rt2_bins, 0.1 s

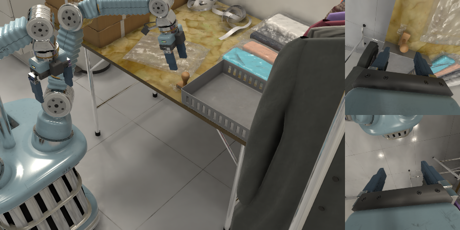R 307 57 942, 0 0 -100, 0 100 0, 94. L 406 502 866, 26 13 -96, -26 97 6, 65. Camera 1187 -434 1738, -47 56 -68, 74 67 3

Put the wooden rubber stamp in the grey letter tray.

0 128 128 128 128 128 128 0 128 129 127 127 127 128 79
